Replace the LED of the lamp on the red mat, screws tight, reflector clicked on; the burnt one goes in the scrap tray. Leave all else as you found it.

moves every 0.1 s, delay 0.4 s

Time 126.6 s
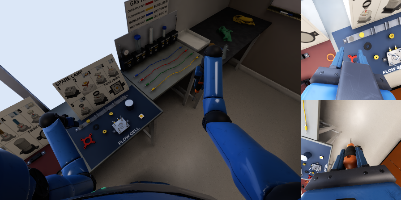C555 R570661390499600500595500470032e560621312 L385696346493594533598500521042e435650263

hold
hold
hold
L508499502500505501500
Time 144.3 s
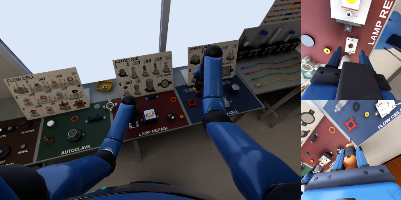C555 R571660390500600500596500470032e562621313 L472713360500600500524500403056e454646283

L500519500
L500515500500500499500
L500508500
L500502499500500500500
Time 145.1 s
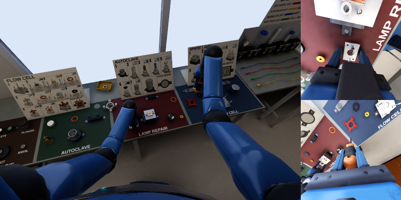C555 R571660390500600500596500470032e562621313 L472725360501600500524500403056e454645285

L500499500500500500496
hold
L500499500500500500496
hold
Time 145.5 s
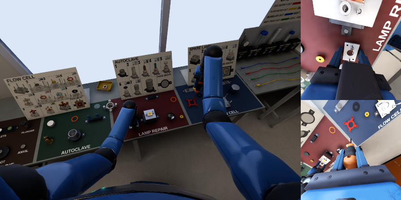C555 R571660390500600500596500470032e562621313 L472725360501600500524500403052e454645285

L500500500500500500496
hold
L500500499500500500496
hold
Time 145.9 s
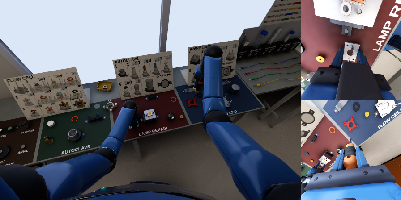C555 R571660390500600500596500470032e562621313 L472725360500600500524500403044e455645285

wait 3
L499494500
L499488500
L500481500
L500474500
L500463500
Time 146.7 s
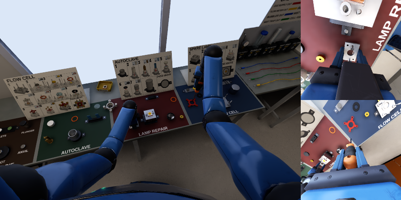C555 R571660390500600500596500470032e562621313 L472725360500600500524500403042e455645285

L502455501
L513457505
L525465511
L537479516
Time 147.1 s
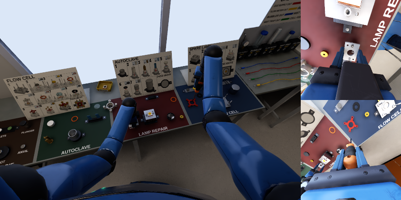C555 R571660390500600500596500470032e562621313 L472717360501600500524500403042e454646283

L544492520
L544499520
L540501518
L526506511
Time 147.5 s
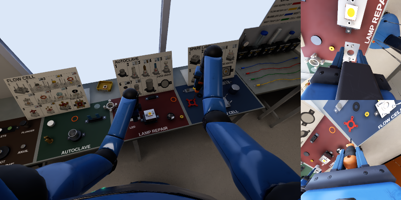C555 R571660390500600500596500470032e562621313 L478699363500600500524500403042e456644286

L511510505
L503508501
hold
L499500499
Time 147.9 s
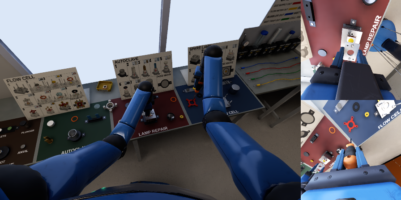C555 R571660390500600500596500470032e562621313 L496698371500600499524499403042e465637297

hold
hold
L500502500
L500503500
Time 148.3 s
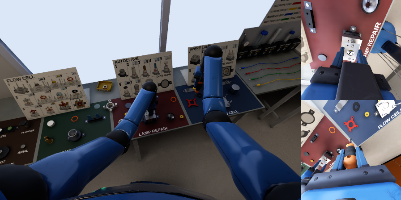C555 R571660390500600500596500470032e562621313 L500701372500600500524500403042e468635300

L499504500500501500500
L499504500
hold
hold
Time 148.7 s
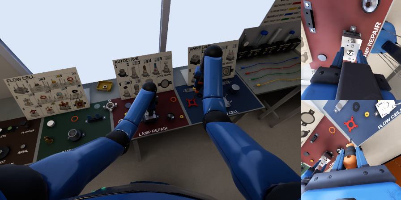C555 R571660390500600500596500470032e562621313 L499701372500600500524500403042e467635299

hold
hold
L500501500500500501500
L500502500
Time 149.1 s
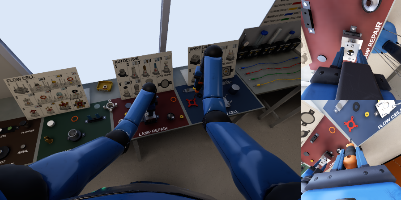C555 R571660390500600500596500470032e562621313 L499703373500600500523500403042e468635300

L500503499
L500503499
L500501500501499500500
L500500500
L500500499500500500500
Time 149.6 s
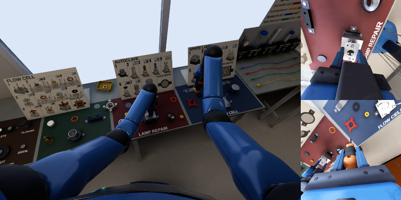C555 R571660390500600500596500470032e562621313 L499703373500600500523500403042e468635300

hold
hold
L500501500
L500503500
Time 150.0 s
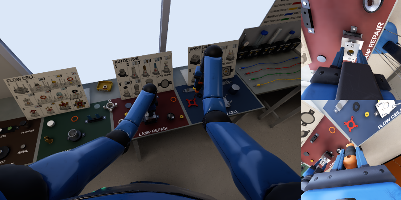C555 R571660390500600500596500470032e562621313 L499704373500600500524501403042e468635300

L500504500
L500504500
L500503500
L500502500
L500501499
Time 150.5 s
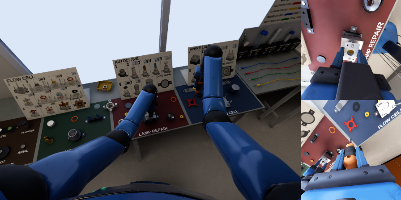C555 R571660390500600500596500470032e562621313 L499705372500600500524500403042e468635300

hold
hold
L500501500
hold
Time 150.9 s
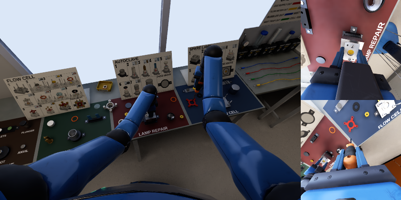C555 R571660390500600500596500470032e562621313 L500707373500600500524500403042e468635300

L500501500500500500514
hold
hold
hold
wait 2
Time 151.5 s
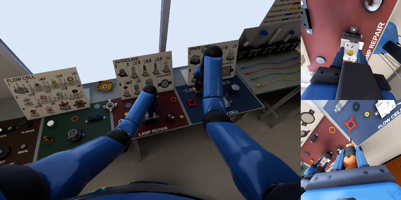C555 R571660390500600500596500470032e562621313 L500707373500600500524500403042e468635301

hold
hold
R491499503500498500500 L500491499
R481500508500496500500 L497484498500498500500
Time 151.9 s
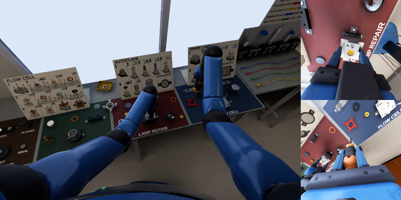C555 R571660390500600500596500470032e562621313 L500707373500600500524500403056e468635300

R469501514500494500500 L486483495500490500500
R459502518500492500500 L473486490500481500500
R451501518500491500500 L464491487500473500500
R448500515501490500500 L458498484500468500500
R447500506501490500500 L456501483500466500500
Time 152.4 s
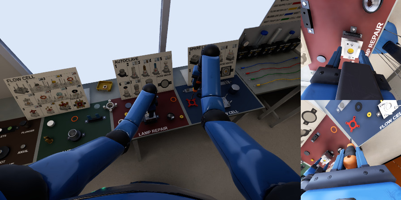C555 R567660392500600500596500473032e560620314 L499703372500600500525500403056e467635299

R448501496501489500500 L456501483500466500500
R451502484500489501500 L456500483500467500500
R455502474500490501500 L457500484500468500500
R459502466500491500500 L462501485499470501500
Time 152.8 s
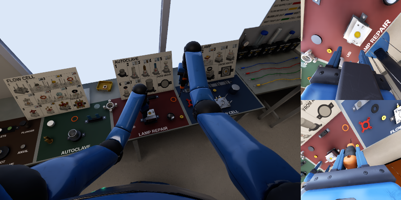C555 R547661399500600500599500487032e551612320 L485699367500600501559501419056e460642291

R463502461500491500500 L467501487499474501500
R466501461499492500500 L475500491500482500500
R469502464499493500500 L484500494500489500500
R478505474499495500500 L493500497500494501500
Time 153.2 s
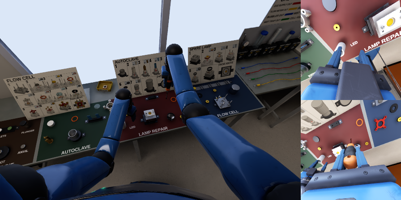C555 R525662394500600500600500503032e541616316 L465700360500600501591500459056e452647281

R487507485499497500500
R495504494
hold
R501500500500500501500
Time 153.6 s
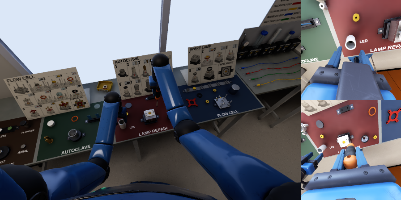C555 R510663378500600501599500515032e534627305 L454700356500600500599500488056e449648277

hold
hold
hold
hold
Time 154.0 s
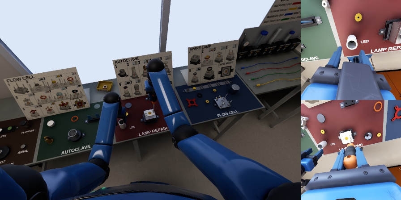C555 R506665373500600500598500518032e533629302 L453700356499600500599501490056e448648276

R498501500500500499500
R497503501
R498506500
R500508499500504500500
